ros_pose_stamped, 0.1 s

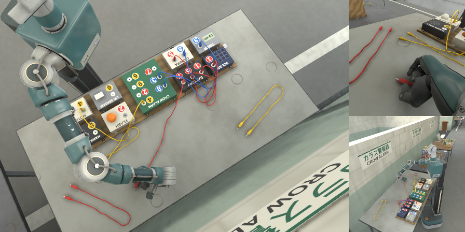R 449 -387 6, -6 -50 -86, -99 13 0, 11, tips 18 28 106, 17 66 108, 7 43 74, -10 40 66, -22 39 59. Base. Camera 588 -272 1187, -10 22 -97, 91 41 0
pose: {position: {x: 0.4489, y: -0.3873, z: 0.0060}, orientation: {x: 0.637, y: -0.724, z: 0.176, w: 0.196}}
gripper: {position: 0.0110}
thumb: {thumb_x: 0.0175, thumb_y: 0.0285, thumb_z: 0.1065}
index: {index_x: 0.0175, index_y: 0.0658, index_z: 0.1076}
middle: {middle_x: 0.0067, middle_y: 0.0431, middle_z: 0.0742}
ring: {ring_x: -0.0098, ring_y: 0.0401, ring_z: 0.0659}
little: {little_x: -0.0215, little_y: 0.0394, little_z: 0.0591}
base: {forward: 0.0000, left: 0.0000, turn_left: 0.000}

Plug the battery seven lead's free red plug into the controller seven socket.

pose: {position: {x: 0.4457, y: -0.3883, z: 0.0012}, orientation: {x: 0.642, y: -0.721, z: 0.176, w: 0.195}}
gripper: {position: 0.0115}
thumb: {thumb_x: 0.0179, thumb_y: 0.0278, thumb_z: 0.1061}
index: {index_x: 0.0174, index_y: 0.0659, index_z: 0.1076}
middle: {middle_x: 0.0066, middle_y: 0.0433, middle_z: 0.0739}
ring: {ring_x: -0.0098, ring_y: 0.0402, ring_z: 0.0656}
little: {little_x: -0.0214, little_y: 0.0394, little_z: 0.0595}
base: {forward: 0.0001, left: 0.0000, turn_left: 0.000}
